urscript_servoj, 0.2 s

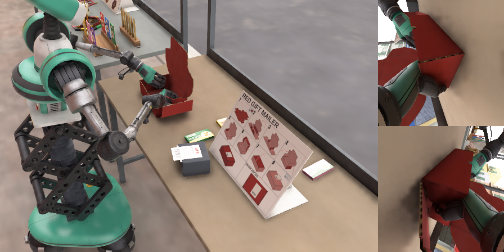R joints 21 44 -41 114 33 -32 -63, 521 -100 35, 84 -5 -53, 0 100 -10, 0, tips 19 41 124, 22 54 126, 7 50 125, -12 46 121, -27 47 108. L joints 39 52 -56 108 52 -28 -64, 539 116 29, 77 2 -64, 4 100 7, 11, tips 13 -33 125, 21 -59 125, 4 -59 124, -13 -55 121, -28 -58 109. Torso joints 242. Base. Camera -134 -1527 1111, 36 71 -61, 89 -46 0
servoj([0.3703, 0.7684, -0.7114, 1.9829, 0.5714, -0.5585, -1.1029]) # right
rq_move(255) # right
set_thumb([0.019, 0.041, 0.124]) # right
set_index([0.022, 0.054, 0.126]) # right
set_middle([0.007, 0.050, 0.125]) # right
set_ring([-0.012, 0.046, 0.121]) # right
set_little([-0.027, 0.047, 0.108]) # right
servoj([0.6755, 0.9103, -0.9718, 1.8774, 0.9068, -0.4961, -1.1096]) # left
rq_move(226) # left
set_thumb([0.013, -0.033, 0.125]) # left
set_index([0.021, -0.059, 0.125]) # left
set_middle([0.004, -0.059, 0.124]) # left
set_ring([-0.013, -0.055, 0.121]) # left
set_little([-0.028, -0.058, 0.109]) # left
set_torso([0.242])
set_base([0.000, 0.000, 0.0000])

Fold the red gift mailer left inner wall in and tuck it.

servoj([0.3839, 0.7640, -0.7207, 1.9611, 0.5832, -0.5476, -1.1166]) # right
set_thumb([0.019, 0.073, 0.106]) # right
set_index([0.019, 0.033, 0.116]) # right
set_middle([0.005, 0.039, 0.118]) # right
set_ring([-0.011, 0.043, 0.119]) # right
servoj([0.6850, 0.9321, -1.0394, 1.8267, 1.0299, -0.3650, -1.2734]) # left
rq_move(255) # left
set_thumb([0.016, -0.043, 0.122]) # left
set_middle([0.004, -0.058, 0.124]) # left
set_ring([-0.013, -0.054, 0.121]) # left
set_little([-0.028, -0.059, 0.109]) # left
set_torso([0.241])
set_base([0.000, 0.000, 0.0003])
